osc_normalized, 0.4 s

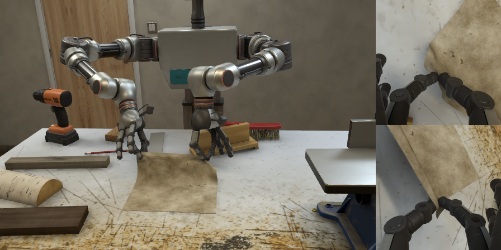R 711 -130 82, 56 35 -75, 82 -38 44, 0, tips 0 -8 145, 23 77 145, 0 7 149, -23 78 145. L 718 78 83, 21 3 -98, 60 -79 11, 0, tips 0 9 145, 23 -78 145, 0 -7 147, -23 -78 145. Base. Camera 1655 158 535, -93 -13 -35, -12 99 -4

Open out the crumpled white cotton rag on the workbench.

[-0.151, -0.001, -0.259, -0.007, 0.087, -0.003, 1.00, 0.000, 0.000, 0.000, 0.000, 0.000, 0.000, 0.000, 0.000, 0.000, 0.000, 0.000, 0.000, -0.139, -0.002, -0.298, 0.035, 0.148, 0.006, 0.99, 0.000, 0.035, 0.019, 0.000, 0.000, 0.000, 0.000, -0.046, 0.028, 0.000, 0.006, 0.000, 0.000, 0.000, 0.000]
